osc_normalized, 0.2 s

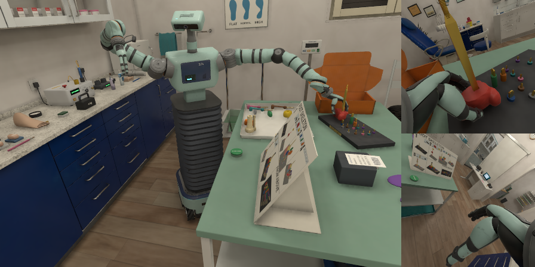R 392 -401 396, 0 0 -100, 100 0 0, 81, tips 13 -10 103, 18 89 104, 3 90 105. L 575 683 60, 43 -9 -90, -21 -98 0, 47, tips 13 -9 105, 18 -69 105, 3 -69 106. Base. Camera 1611 -334 600, -88 19 -44, 25 97 -8

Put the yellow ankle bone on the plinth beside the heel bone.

[0.000, 0.000, 0.000, 0.000, 0.000, 0.000, -1.00, 0.000, 0.000, 0.000, 0.000, 0.000, 0.000, 0.000, 0.000, 0.000, -0.033, 0.011, 0.067, 0.000, 0.000, 0.000, -0.15, 0.000, 0.000, 0.000, 0.000, 0.000, 0.000, 0.000, 0.000, 0.000, 0.000, 0.000, 0.000]
